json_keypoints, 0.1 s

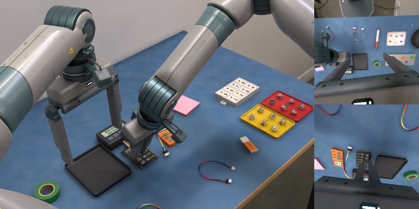R 647 -91 37, 40 -5 -92, 13 99 0, 14. L 598 73 228, 0 0 -100, 0 100 0, 128. Camera 57 438 791, 55 -58 -60, -75 -66 -6
{"right": {"points": [598.9, -84.7, 147.1, 644.4, -107.5, 37.1, 648.6, -74.0, 37.1]}, "left": {"points": [598.7, 73.1, 348.2, 598.3, 147.2, 228.3, 598.5, -0.8, 228.1]}}

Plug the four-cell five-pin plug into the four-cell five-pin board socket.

{"right": {"points": [598.3, -85.1, 145.9, 645.2, -101.0, 36.1, 647.6, -81.2, 36.1]}, "left": {"points": [598.5, 73.1, 348.3, 598.2, 147.2, 228.4, 598.4, -0.8, 228.2]}}
